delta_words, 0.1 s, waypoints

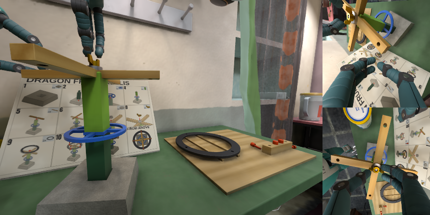R -143 -98 254, -1 100 0, -29 0 96, 22, tips 0 -20 145, 12 19 146, -12 19 146. L -287 -62 282, 54 74 40, -60 68 -43, 3, tips 0 11 145, 12 -10 146, -12 -9 146. Base. Head -40 6. Camera 229, 0 11 99, 100 0 0

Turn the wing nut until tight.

R right 3 down 9 near 3 tipaway 1 ccw 40 open 1t500499500i500500500m500500500 L right 0 open 1t500500500i500499500m500499500 B500500500 E502500
